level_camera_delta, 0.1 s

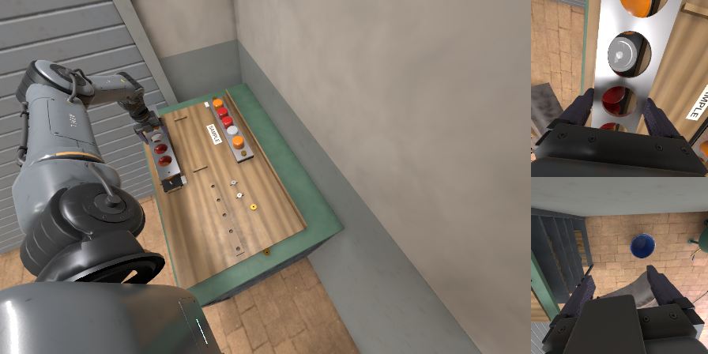R 357 564 -228, 0 100 0, 57 0 -82, 94. L -498 716 605, 0 100 0, 89 0 47, 84. Base. Head 55 61. Camera 831, 0 87 48, 100 0 0

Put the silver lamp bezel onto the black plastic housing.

R500500500 L492499494500502500492 B500500500
